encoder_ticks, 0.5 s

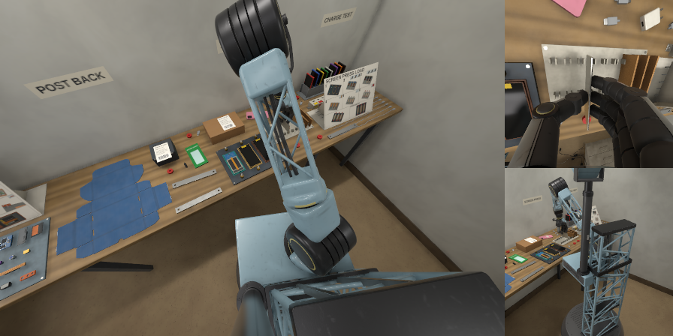R joints -27 41 -40 104 19 36 52, 745 -93 110, 10 -25 -96, 33 -91 27, 0, tips 0 -12 175, 30 10 178, 0 10 178, -30 10 178. Torso joints 489. Base. Camera 8 193 805, 52 -7 -85, -14 -99 0
1739,2518,1596,3231,2261,2459,2640,0,0,-12,175,30,10,178,0,10,178,-30,10,178,489,0,0,2048

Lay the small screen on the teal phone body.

1532,2499,1518,3342,2225,2418,2780,0,0,0,170,30,4,176,0,5,176,-30,5,176,489,0,0,2048
